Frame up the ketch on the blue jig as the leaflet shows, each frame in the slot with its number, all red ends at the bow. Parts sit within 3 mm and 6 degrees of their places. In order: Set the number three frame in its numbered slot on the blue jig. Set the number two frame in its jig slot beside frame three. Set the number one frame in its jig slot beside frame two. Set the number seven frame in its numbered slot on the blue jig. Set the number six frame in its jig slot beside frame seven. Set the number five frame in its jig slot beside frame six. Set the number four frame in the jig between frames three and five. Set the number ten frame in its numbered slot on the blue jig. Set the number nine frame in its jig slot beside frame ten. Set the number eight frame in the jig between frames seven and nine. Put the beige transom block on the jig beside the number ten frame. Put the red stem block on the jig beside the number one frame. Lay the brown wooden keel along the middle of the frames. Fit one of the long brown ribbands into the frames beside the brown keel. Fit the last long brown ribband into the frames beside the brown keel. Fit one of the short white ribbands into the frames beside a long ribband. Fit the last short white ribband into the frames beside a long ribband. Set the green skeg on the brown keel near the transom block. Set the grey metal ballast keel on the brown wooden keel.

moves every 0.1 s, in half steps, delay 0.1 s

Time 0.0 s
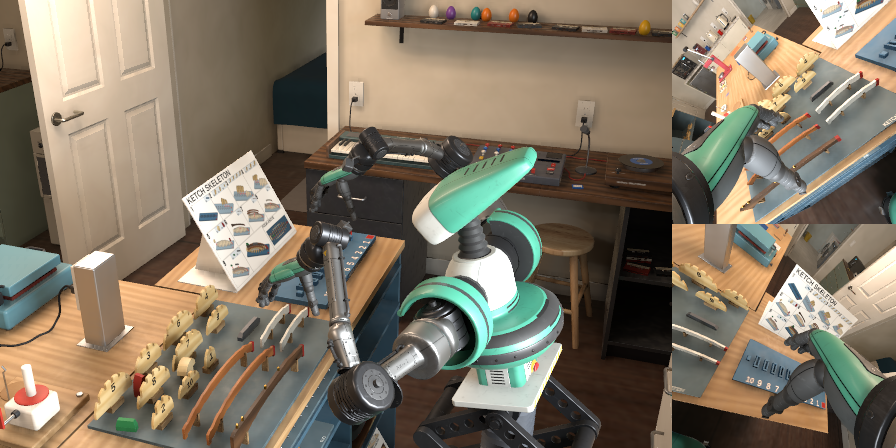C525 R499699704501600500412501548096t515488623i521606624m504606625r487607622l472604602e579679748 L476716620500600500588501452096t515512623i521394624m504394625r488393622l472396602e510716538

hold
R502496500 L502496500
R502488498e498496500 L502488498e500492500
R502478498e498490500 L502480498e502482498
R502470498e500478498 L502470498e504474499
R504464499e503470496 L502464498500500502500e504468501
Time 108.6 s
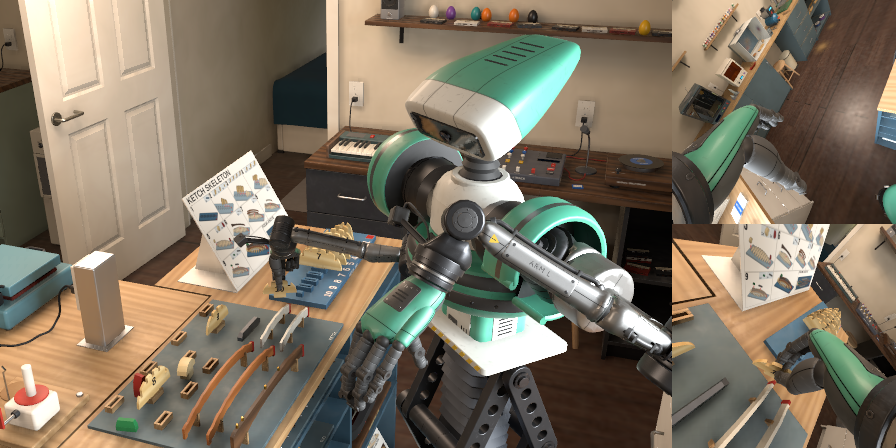C525 R467743696501600499502501600001t515538624i524555626m507556625r490542556l478542551e549705653 L514646455500600500583500556096t515512623i521394624m504394625r488393622l472396602e607638449

R547496586502536500500e495494515
R544500581500534500500e492492519
R536512568500526498500
R526522548502518498500
R514524525502510500500
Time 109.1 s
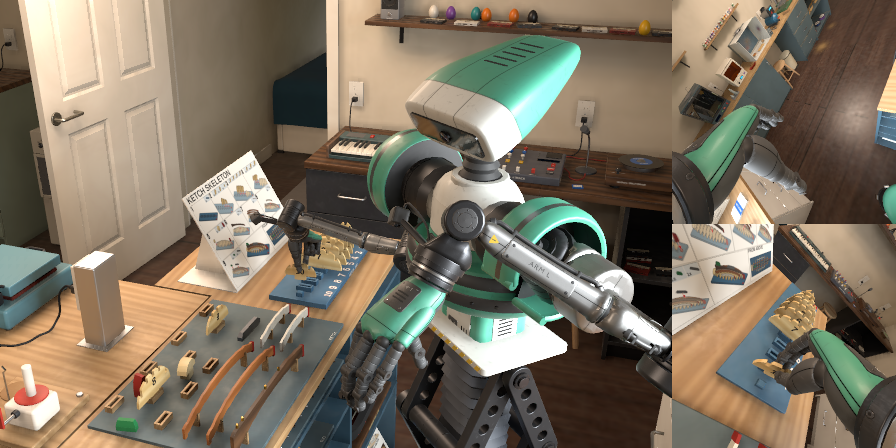C525 R478744717501600499531500595001t515538624i524555626m507556625r490542556l478542551e547704656 L514646455500600500583500556096t515512623i521394624m504394625r488393622l472396602e607639449

R505520507
R500514498
R498506498
R500502500i498493498r500501500
hold
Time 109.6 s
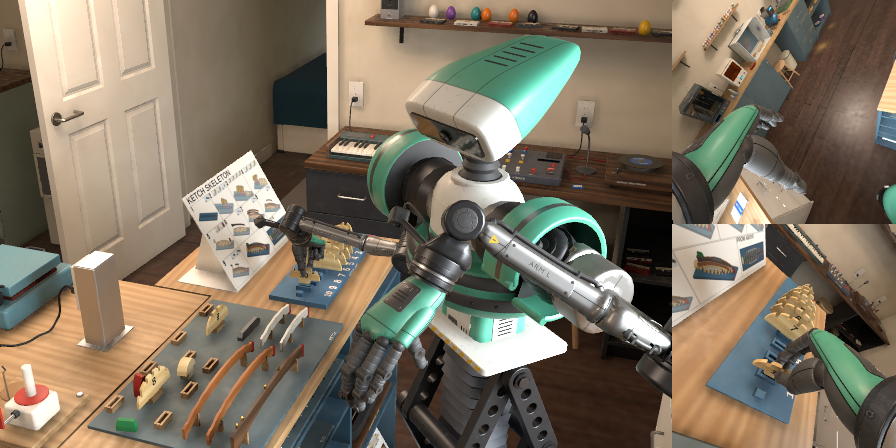C525 R479748718500600500534500594001t515538624i524555626m507556625r490542556l478542551e547704656 L514646455500600500583500556096t515512623i521394624m504394625r488393622l472396602e607639449

hold
hold
hold
R500502500502502500500
R500504498506506499500
R500506498506508499500
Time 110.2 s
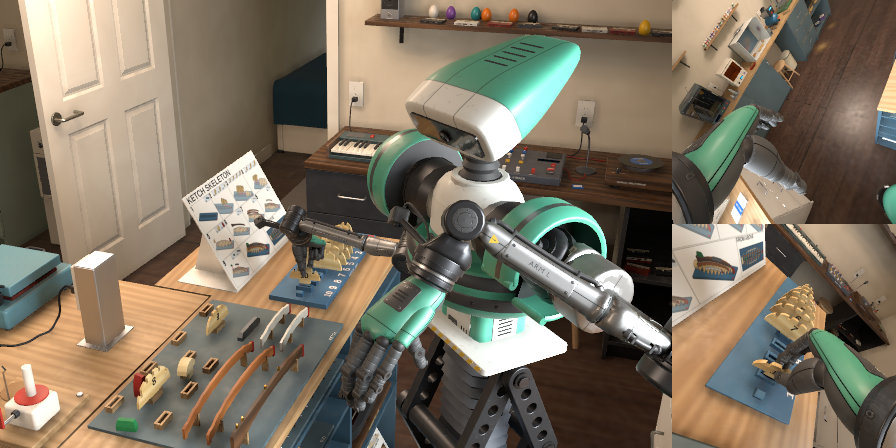C525 R479749719500600501535499594001t515538624i524554626m507555625r490543556l478542551e547704655 L514646455500600500583500556096t515512623i521394624m504394625r488393622l472396602e607639449

R500506500506506499500
R500508500504504499500
R500510500
R500510500
R500510500
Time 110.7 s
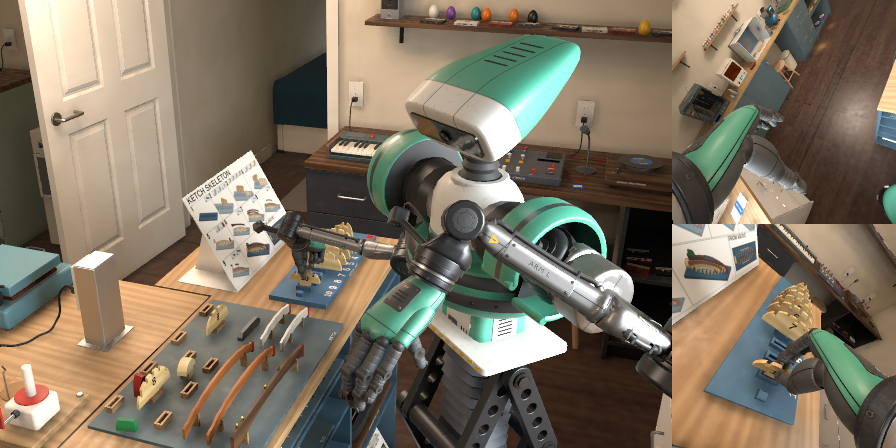C525 R479751719501600505539495592001t515538624i524554626m507555625r490543556l478542551e546705654 L514646455500600500583500556096t515512623i521394624m504394625r488393622l472396602e607639449

R500512500
R500514498
R500498500500500500500
hold
hold
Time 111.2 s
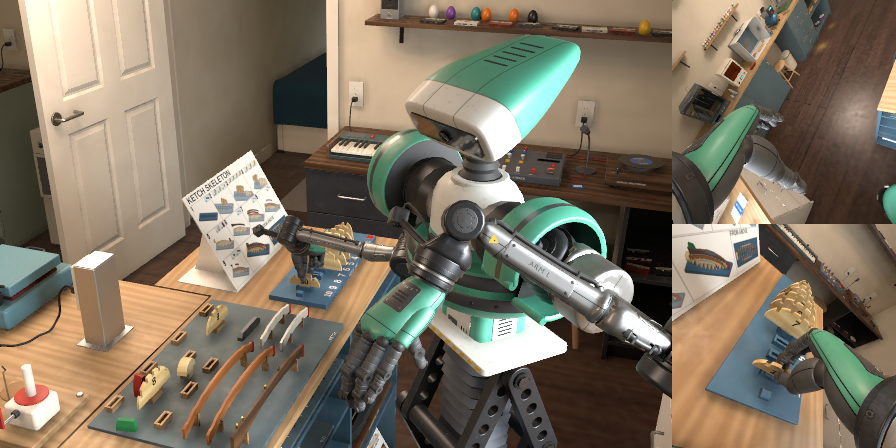C525 R479752719501600505539495592001t515538624i524554626m507555625r490543556l478542551e546705654 L514646455500600500583500556096t515512623i521394624m504394625r488393622l472396602e607639449

hold
hold
hold
R500500500
R502504498
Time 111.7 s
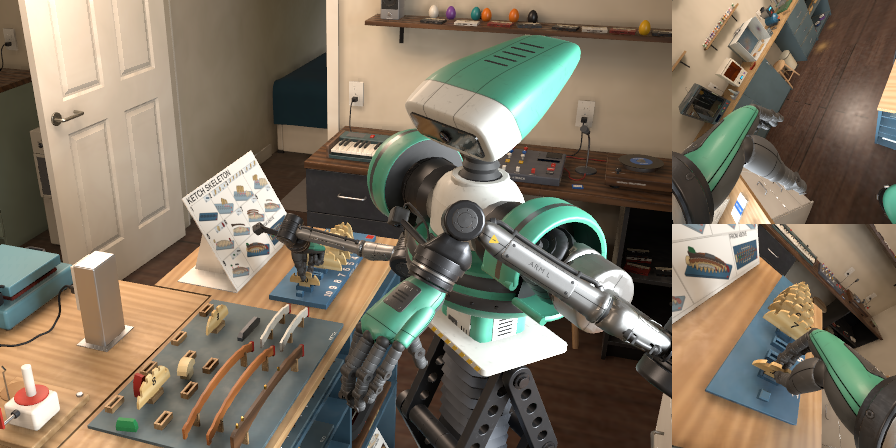C525 R479752719501600505539495592001t515538624i524554626m507555625r490543556l478542551e546705654 L514646455500600500583500556096t515512623i521394624m504394625r488393622l472396602e607639449

R502508498
R502510498
R500508498
hold
hold
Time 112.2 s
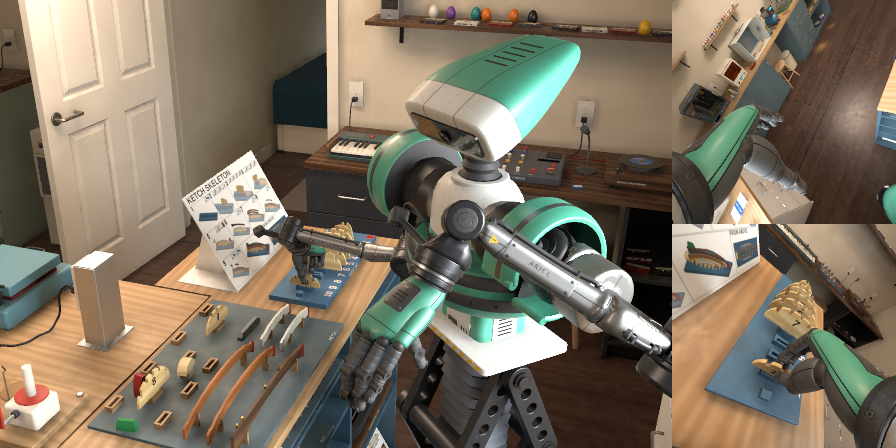C525 R479754718501600505539495592001t515538624i524554626m507555625r490543556l478542551e546705654 L514646455500600500583500556096t515512623i521394624m504394625r488393622l472396602e607639449

Rt501508498i499495498m499496498
R502500500t500503499i500498499m500499499
Rt500499500i500501500m500501500
R500498500t500499500i500501500m500501500
R500498500t500498500i499502500m500502500
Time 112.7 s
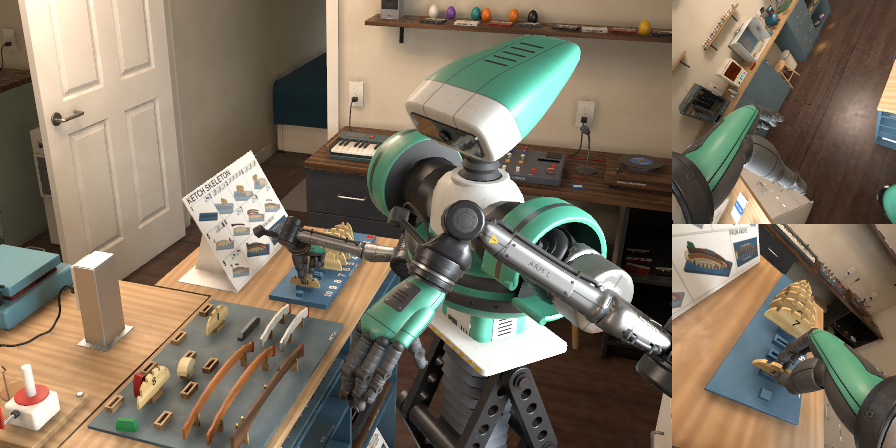C525 R479754718501600505539495592003t515537624i524555626m507556625r490543556l478542551e546705654 L514646455500600500583500556096t515512623i521394624m504394625r488393622l472396602e607639449

Rt500498500i500502500m500503500
R500494500t500495500i500507500m500506500r500499501l500499501
R500490500t500489500i500512500m500510500r500498504
R498478500t500491500r500499503l501498505
R496466497500498500500r500499506l501499504
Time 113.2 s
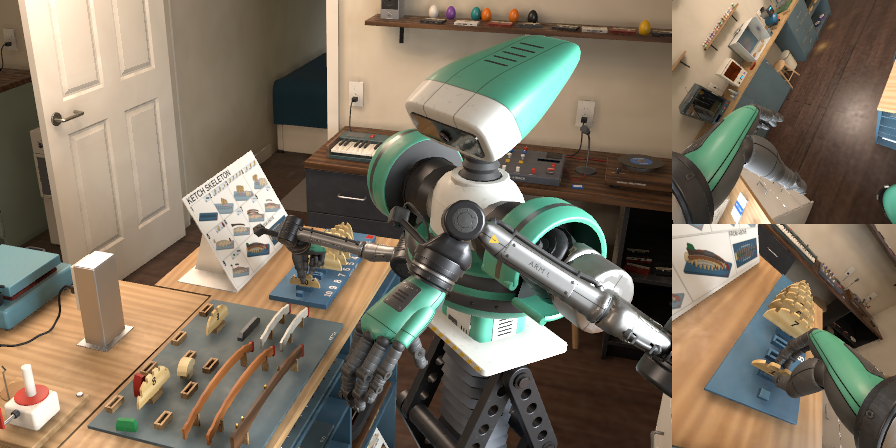C525 R479752718501600505539495592021t515528624i524565626m506565625r490541559l478541552e546705654 L514646455500600500583500556096t515512623i521394624m504394625r488393622l472396602e607639449

R486456487500488500500r500499505
R472456476500476500500r500499505l501499503
R463468469498468498500r500500502
R460484466498464498500r500500502l500500502e508492512
R456494465498462500500l500500501e508492512
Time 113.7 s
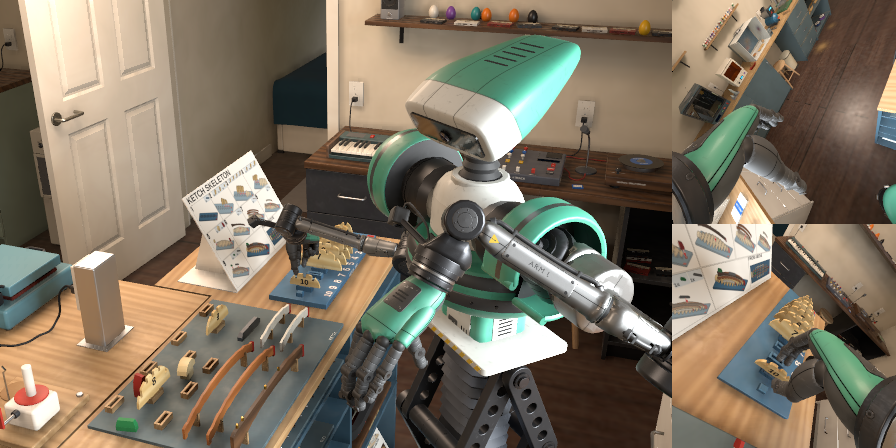C525 R473742713501600505520495598028t515525624i523569626m506568625r490540565l479539558e548704656 L514646455500600500583500556096t515512623i521394624m504394625r488393622l472396602e607639449

R456498465498462500500l500500501e506494509
R458500466498464500500l500500501e505494507
R458498466498464500500e502494509
R458498464498464500500e500494510
R458500464500462500500
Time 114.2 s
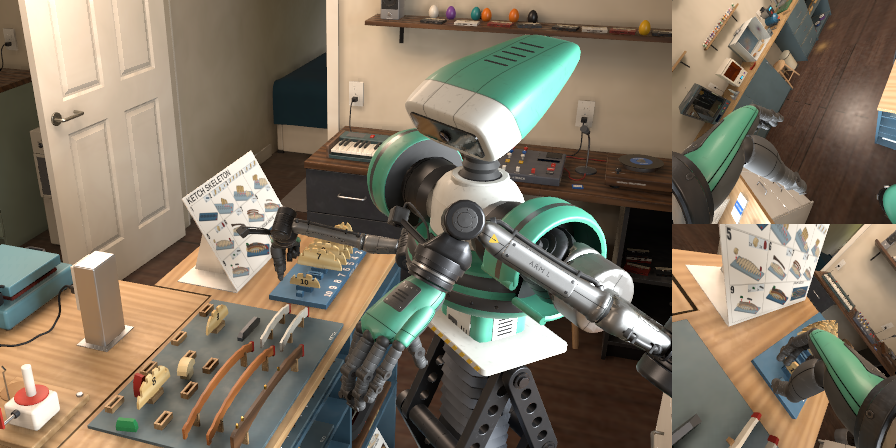C525 R461742703501600504486496599028t515525624i523569626m506568625r490540566l478539559e548702658 L514646455500600500583500556096t515512623i521394624m504394625r488393622l472396602e607639449

R458500466500462500500
R456500465498464500500
R456498465498464500500
R458500466498464500500
R458500466498462500500
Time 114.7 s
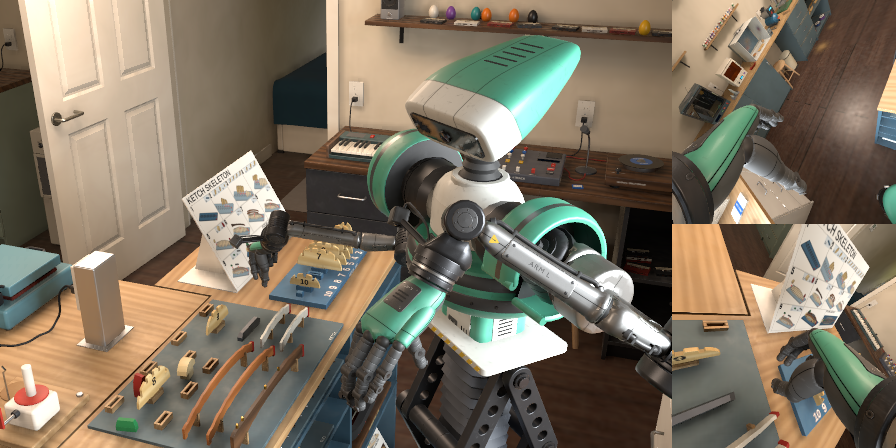C525 R450742693500600503453497588028t515525624i523569626m506568625r490540566l478539559e546700662 L514646455500600500583500556096t515512623i521394624m504394625r488393622l472396602e607639449

R458500464498462502500e488486520
R458498464498464502500
R458498464498464500500
R456498465498464500500
R456500465498464500500
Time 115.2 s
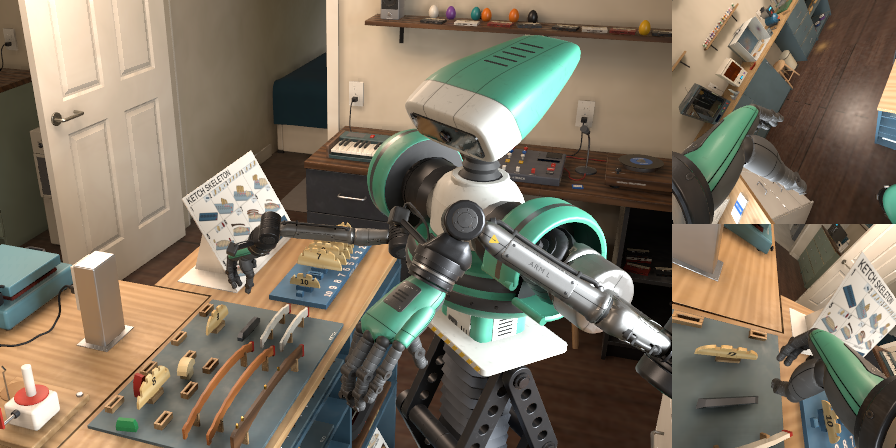C525 R438742684500600502426499567028t515525624i523569626m506568625r490540566l478539559e541697666 L514646455500600500583500556096t515512623i521394624m504394625r488393622l472396602e607639449

R458500466498462500500
R460502466498464500500
R461504468500468500500
R466508473500472500500
R481512484498482500500
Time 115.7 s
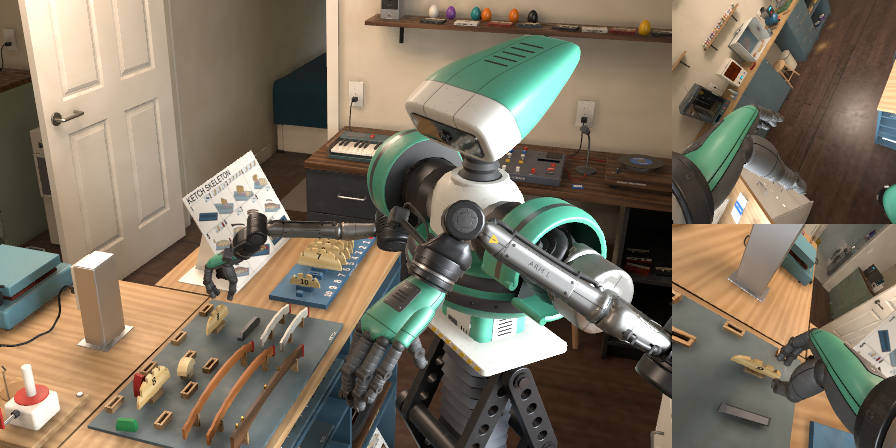C525 R427743675501600501408500539028t515525624i523569626m506568625r490540566l478539559e534694670 L514646455500600500583500556096t515512623i521394624m504394625r488393622l472396602e607639449

R493512493498492502500
R498508498
R500504500
R500502500
hold
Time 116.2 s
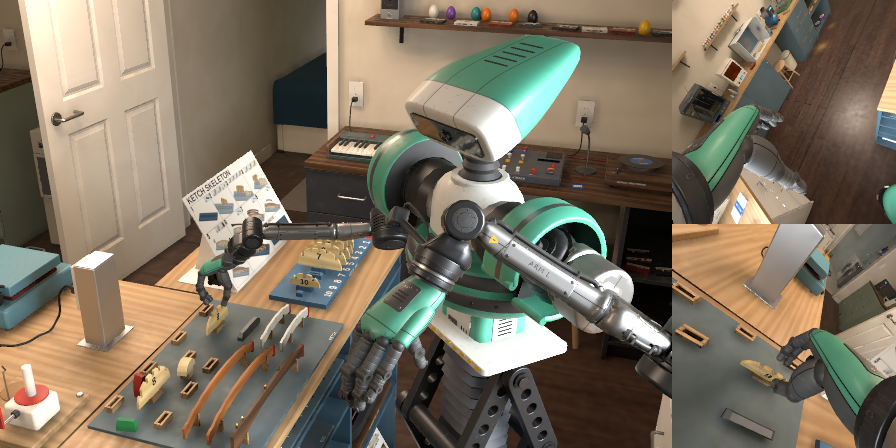C525 R425745673500600500406500534028t515525624i523569626m506568625r490540566l478539559e533694670 L514646455500600500583500556096t515512623i521394624m504394625r488393622l472396602e607639449

hold
hold
hold
R500510500t500505500i500493499m500495500
R500520500
R500528500t500505500i500494500m500495500
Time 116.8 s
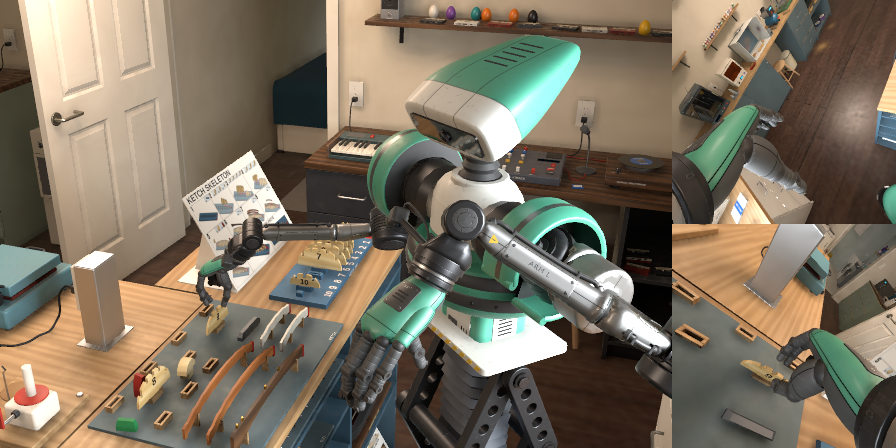C525 R425747673500600500406500534022t515527624i523565625m506565625r490540566l478539559e533694669 L514646455500600500583500556096t515512623i521394624m504394625r488393622l472396602e607639449

R500532500t500504500i500496500m500495500
R500528498t500504500i500496500m500495500
R498518500t500504500i500495500m500495500
R500508500t500505500i500495500m500495500
Rt500505500i500495500m500495500
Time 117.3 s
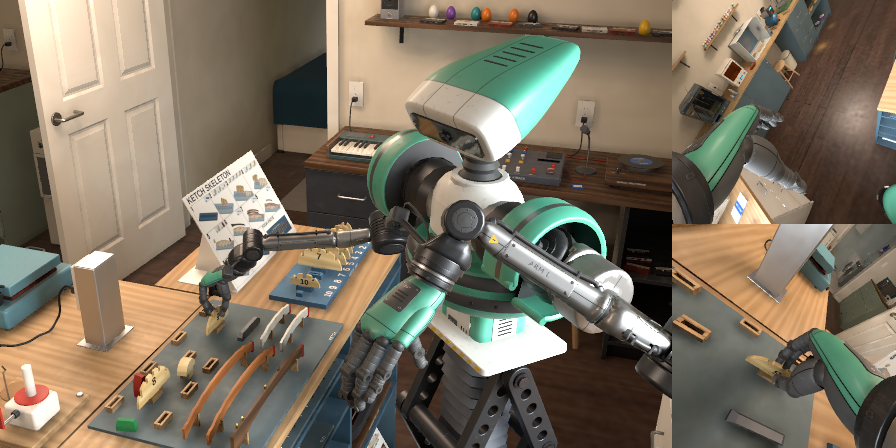C525 R425754673500600500406500534008t515534624i524557626m506558625r490540566l478539559e532696667 L514646455500600500583500556096t515512623i521394624m504394625r488393622l472396602e607639449

Rt500505500i500494500m500495500
Rt500501500i500499500m500499500
Rt500506498i499498499m500498499r500500499
Rt501511496i499497498m499497498r500500497l501501498
Rt501513495i499495497m499495497
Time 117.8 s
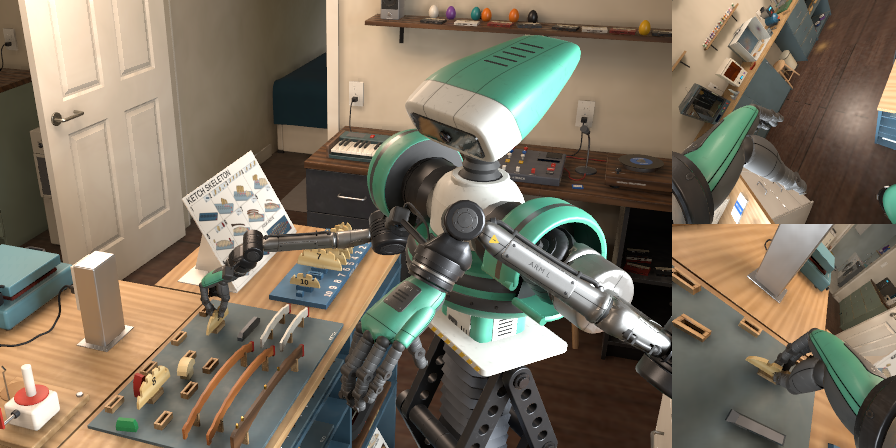C525 R425754673500600500406500534003t515537625i524555626m507555626r490540566l479539559e533696667 L514646455500600500583500556096t515512623i521394624m504394625r488393622l472396602e607639449

R500498500t501511496i499494497r500500497l501501497
R500486500t501511497i499493498m500493497r500500497e500490510
R502472500r500500497l500500498e502488513
R507458507500504500500r500500497l500500498
R515454515498512500500
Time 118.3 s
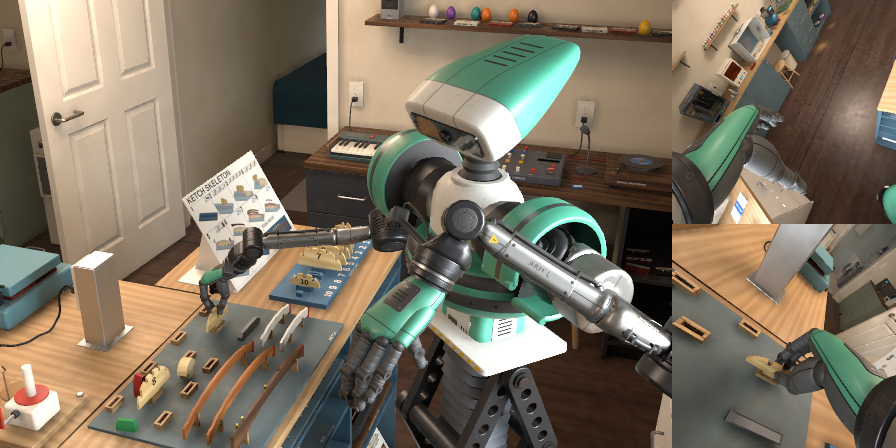C525 R425750673500600500406500534001t515537625i524554626m507554625r490540561l479540555e533694669 L514646455500600500583500556096t515512623i521394624m504394625r488393622l472396602e607638449

R529462528498524500500t501512496m499494497r500501497l500501498
R543474541500534498500
R548484546500538498500
R550490546500538500500r499501498l500501498
R550492546500538500500
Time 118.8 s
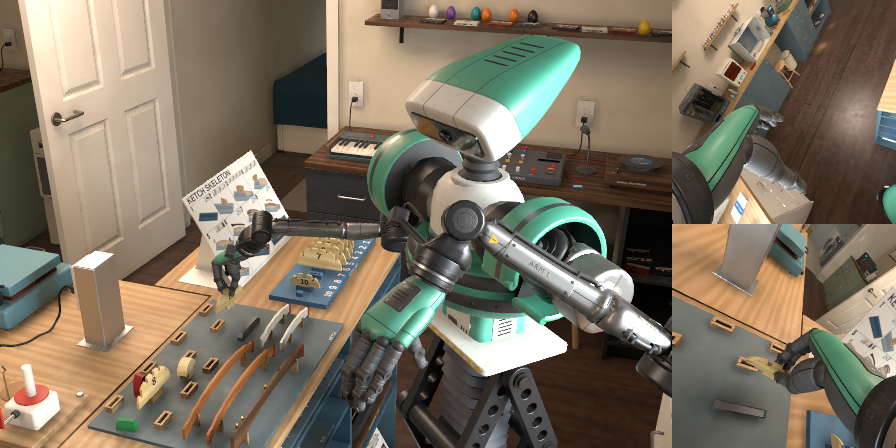C525 R435742682500600499418501558001t515537625i524554626m506554625r490541558l479541553e542696667 L514646455500600500583500556096t515512623i521394624m504394625r488393622l472396602e607638449

R548492546502538498500
R548494548502538498500t502512496r500502499e522506492
R548494548500540500500e520504492
R548494546500540500500
R548492546500538498500
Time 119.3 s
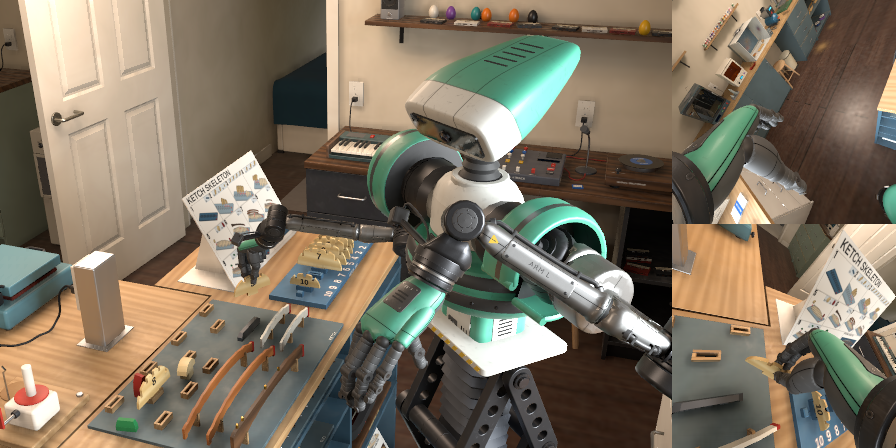C525 R448740695500600500445500583001t515538625i524554626m506554625r490543556l478542551e548698664 L514646455500600500583500556096t515512623i521394624m504394625r488393622l472396602e607638449

R548494546500538498500
R548494546500538498500
R548494546500538498500
R548492546502538500500e505502497
R548492546502538500500e504500499
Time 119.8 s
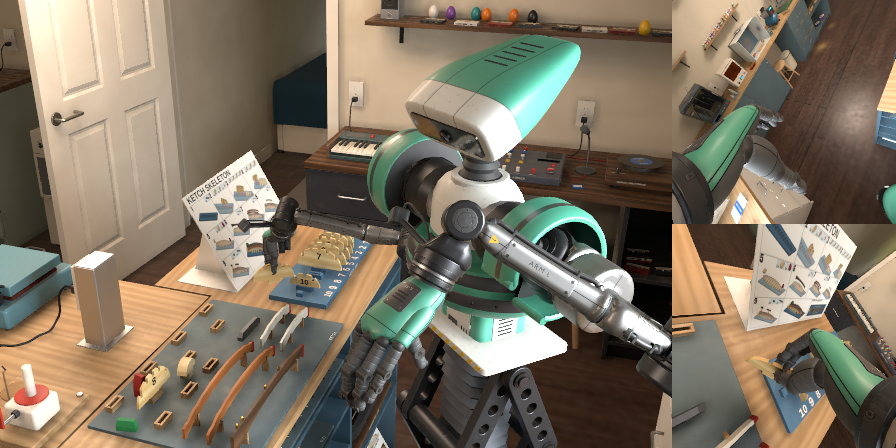C525 R462738708500600500477500597001t515538625i524554626m506554625r490543556l478542551e550700662 L514646455500600500583500556096t515512623i521394624m504394625r488393622l472396602e607638449

R550492546500540498500e498502498
R548494546500540500500e494502499
R548496546500538500500
R548498546500538498500
R546506545500538498500
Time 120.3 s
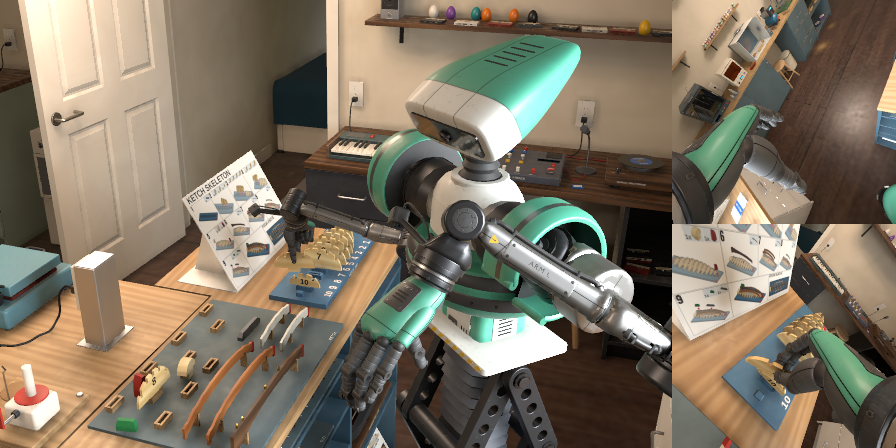C525 R475737720500600500514500599001t515538625i524554626m506554625r490543556l478542551e549700661 L514646455500600500583500556096t515512623i521394624m504394625r488393622l472396602e607639449

R538526538500530500500
R526542525500520500500
R514542513502510498500
R504530503502504498500
R500516500
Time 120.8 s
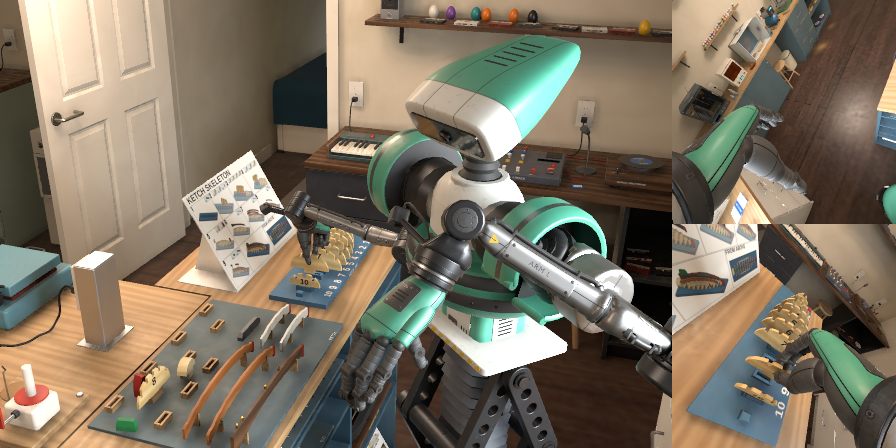C525 R482745727501600500534500594001t515538625i524554626m506554625r490543556l478542551e547702659 L514646455500600500583500556096t515512623i521394624m504394625r488393622l472396602e607639449

R500506498i498493497
R500502498
hold
hold
hold
hold
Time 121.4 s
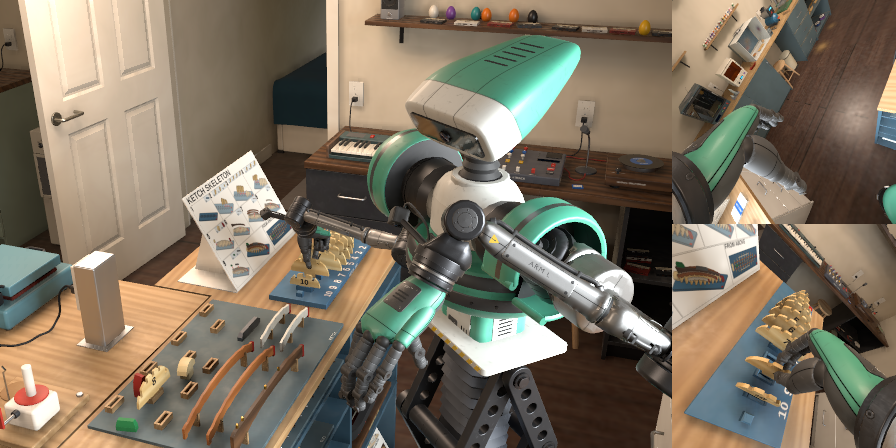C525 R482746727501600500534499594001t515537625i524554625m506554625r490543556l478542551e547702659 L514646455500600500583500556096t515512623i521394624m504394625r488393622l472396602e607639449

R500502502
R498506502498502498500
R498510502496504497500
R500510502
R500510502
R500510500
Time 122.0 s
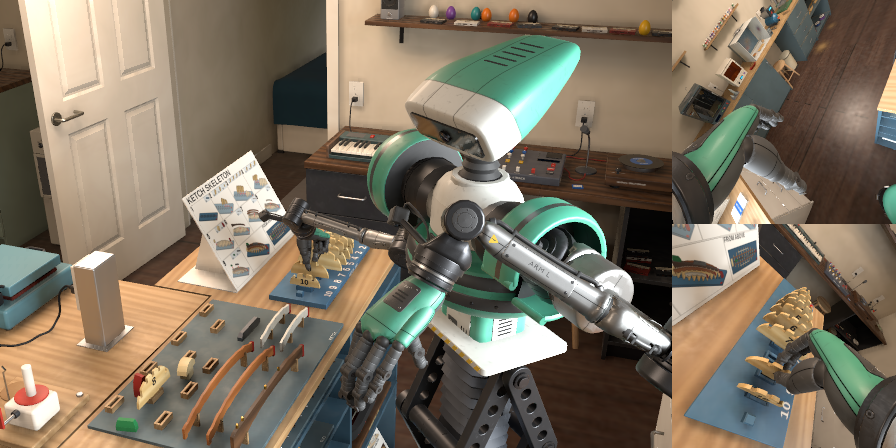C525 R482749728502600499536500593001t515537625i524554625m506554625r490543556l478542551e545702659 L514646455500600500583500556096t515512623i521394624m504394625r488393622l472396602e607639449

R500510500
R500512500
R500510500e501498504
R500506500
R500502500
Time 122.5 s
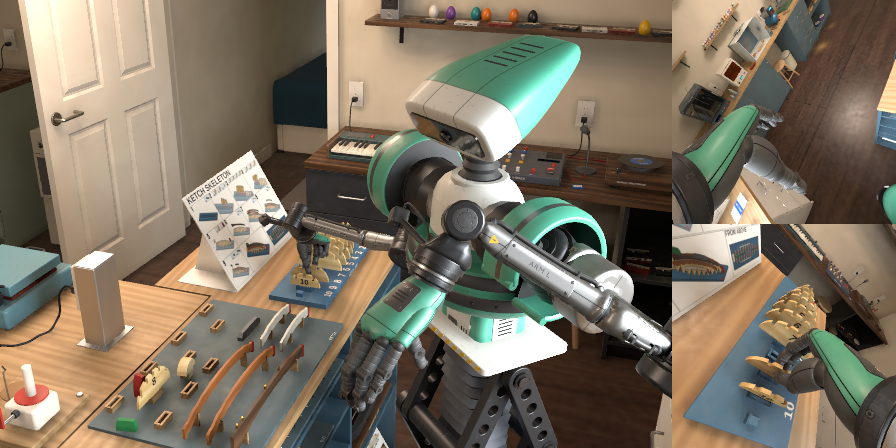C525 R482751728502600499536500593001t515537625i524554625m506554625r490543556l478542551e546702660 L514646455500600500583500556096t515512623i521394624m504394625r488393622l472396602e607639449

hold
R500502500
hold
hold
R500500500t501509497i498495498m500496498
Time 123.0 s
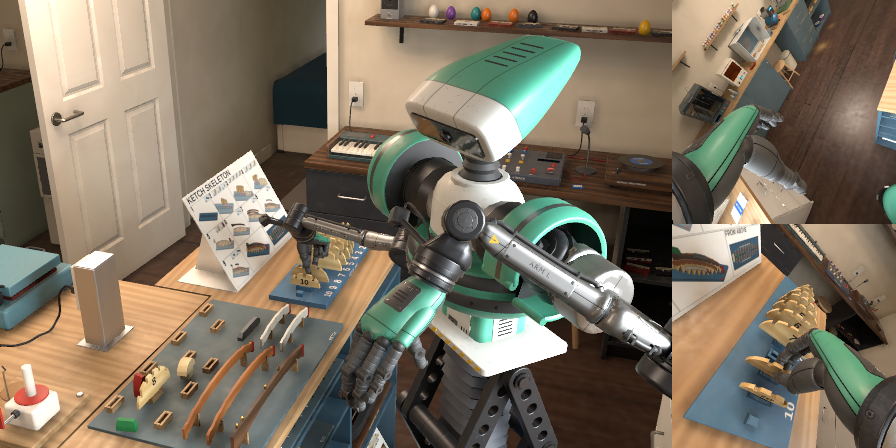C525 R482751728502600499536500593001t515537625i524554625m506554625r490543556l478542551e546702660 L514646455500600500583500556096t515512623i521394624m504394625r488393622l472396602e607639449

R500498500t500503499i499498499m500499499
Rt500499500i500501500m500501500
Rt500499500i501501500m500501500
R500498500t500498500i500502500m500502500
R500496500t500498500i500502500m500502500
R500494500t500495500i500506500m500506500r500499501l500499501
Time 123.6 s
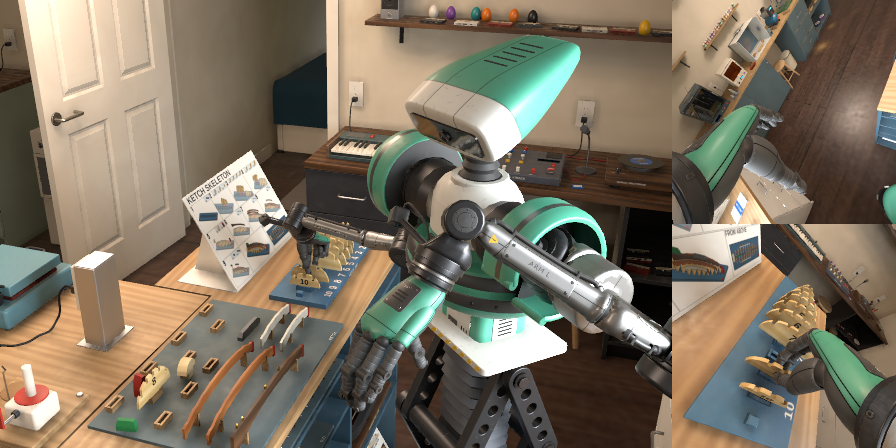C525 R482751728502600499536500593006t515535625i524556625m507556625r490543556l478542551e546702660 L514646455500600500583500556096t515512623i521394624m504394625r488393622l472396602e607639449

R500490500t500490500i500511500m500511500r500499502l500500503
R500478500i500510500m500510500r500498506l500499503
R498466498t500495500i500507500r500499504l501498506
R490456488500496500500r500497504l501499503
R481454472500490500500r500498504l500500503
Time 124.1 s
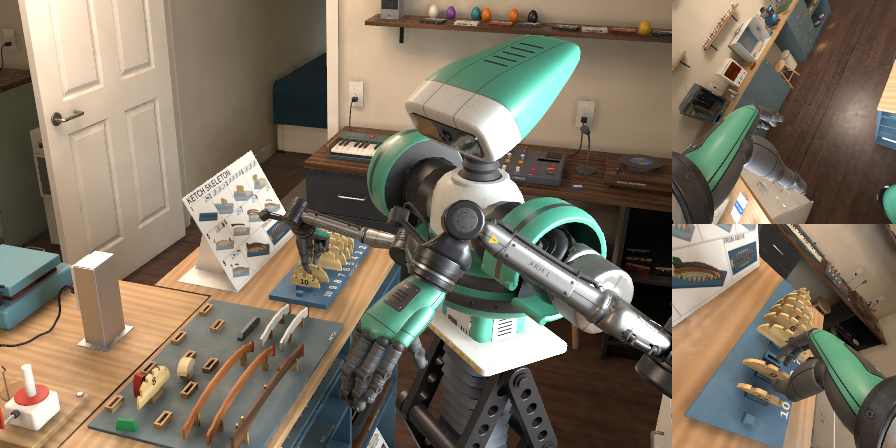C525 R482745727502600499535500594027t515525625i524568625m507568626r490541561l478540556e546701660 L514646455500600500583500556096t515512623i521394624m504394625r488393622l472396602e607639449

R465468449502480500500l500500502
R453486428502472500500e510504490
R443496416502468502500r500501501e508504489
R439500411502466502500r500501501l501500501e502506490
R440502409502466502500r500501501e498508489
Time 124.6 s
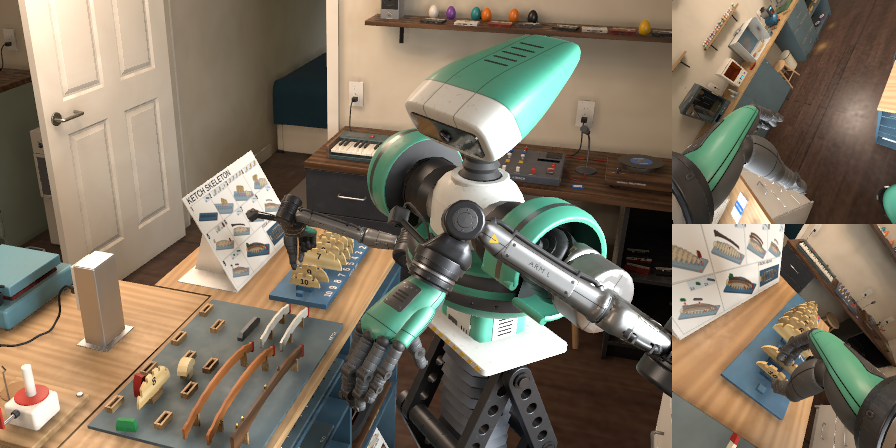C525 R470740710501600501513499599028t515525625i524568625m507568626r490540565l478540559e548702658 L514646455500600500583500556096t515512623i521394624m504394625r488393622l472396602e607638449

R440502409502466502500l500499501e493506493
R439500411502466502500r500500501
R439500411502466502500
R441500412502466502500
R441500412502466502500
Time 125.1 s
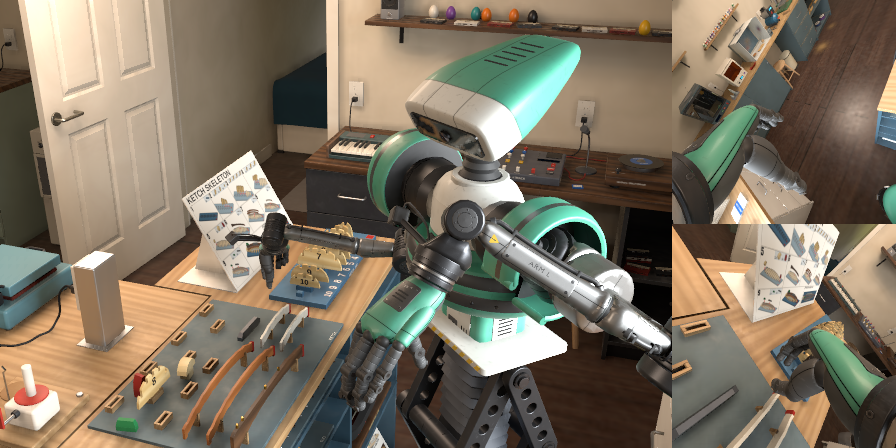C525 R455740688499600503485496599028t515525625i524568625m507568626r490540566l478539560e545704656 L514646455500600500583500556096t515512623i521394624m504394625r488393622l472396602e607638449

R439500411502466502500e469502500
R439500411502466502500e465500502
R441502412502466502500e462502497
R441500412502466502500e459502492
R439500411500466502500e455502490
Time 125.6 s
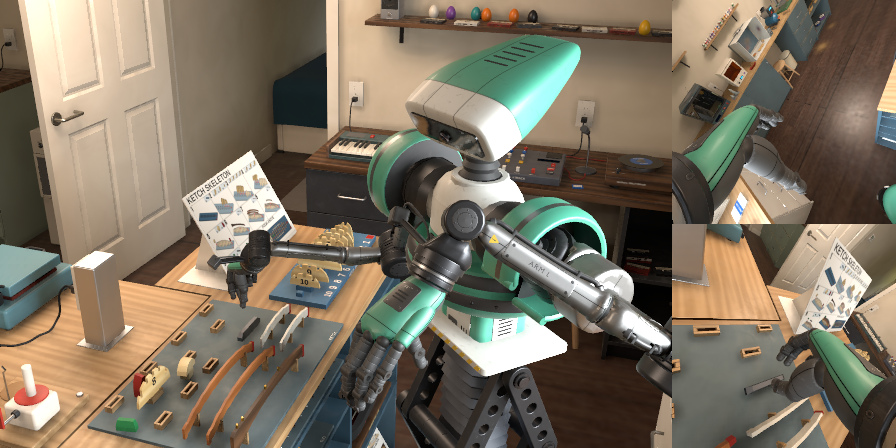C525 R438740662496600505452493587028t515525625i524568625m507568626r490540566l478539560e534705655 L514646455500600500583500556096t515512623i521394624m504394625r488393622l472396602e607639449

R439500411500466502500e451502489
R441500412502466502500e452502485
R441500412502466502500e451500481
R439498411502466502500e449498478
R441500412502466502500
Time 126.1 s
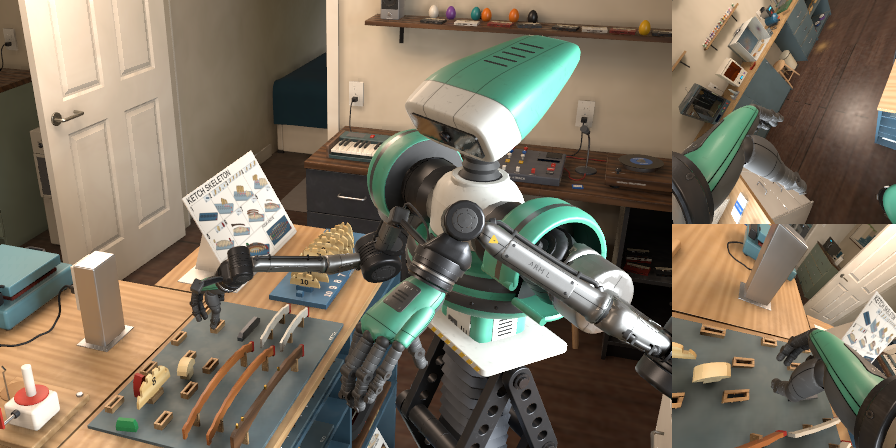C525 R421740637493600505427491568028t515525625i524568625m507568626r490540566l478539560e520705650 L514646455500600500583500556096t515512623i521394624m504394625r488393622l472396602e607638449

R441502412502466502500
R441502412500466502500
R444502418500468502500
R451502426502472502500
R464504442500478502500
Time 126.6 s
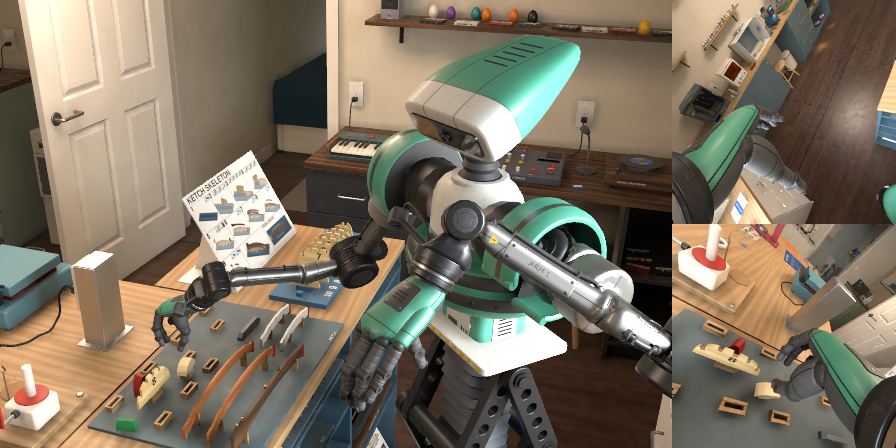C525 R406741614490599505410489542028t515525625i524568625m507568626r490540566l478539560e507704641 L514646455500600500583500556096t515512623i521394624m504394625r488393622l472396602e607639449

R477508461500486502500
R487514481
R497516495
R500512500498498500500
hold
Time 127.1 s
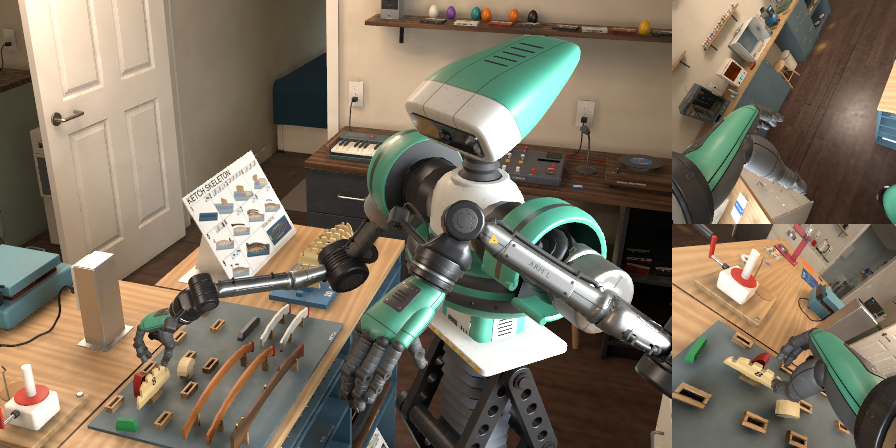C525 R401744607489599504407488534028t515525625i524568625m507568626r490540566l478539560e504703638 L514646455500600500583500556096t515512623i521394624m504394625r488393622l472396602e607639449

R500500502500500500500
hold
R500500500
hold
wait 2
R500510500t500507500i500495500m500494500
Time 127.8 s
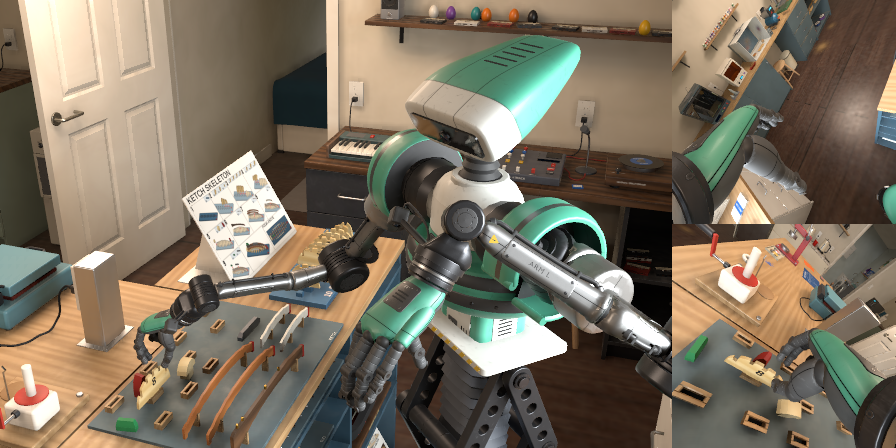C525 R401744607489599504407488534028t515525625i524568625m507568626r490540566l478539560e504703638 L514646455500600500583500556096t515512623i521394624m504394625r488393622l472396602e607639449

R500520500
R502526498t500506500i500495500m500494500
R502530500t500506500i500495500m500494500
R500526500t500506500i500495500m500494500
R500518500t500506500i500495500m500494500
